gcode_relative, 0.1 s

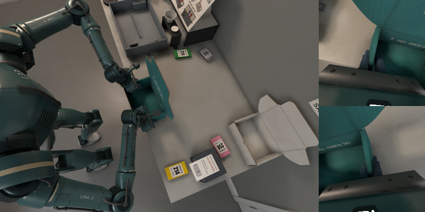R 494 -114 824, 52 1 -86, 3 -100 1, 9. L 489 92 837, 53 2 -85, 3 -100 0, 17. Base. Camera 378 -329 1682, 18 30 -94, 93 -36 7

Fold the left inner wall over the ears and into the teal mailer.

T1 G91 G1 X0.0 Y0.0 Z0.0 A0.0 B0.0 C0.0 S0.0
T2 G91 G1 X0.0 Y0.0 Z0.0 A0.0 B0.0 C0.0 S8.5
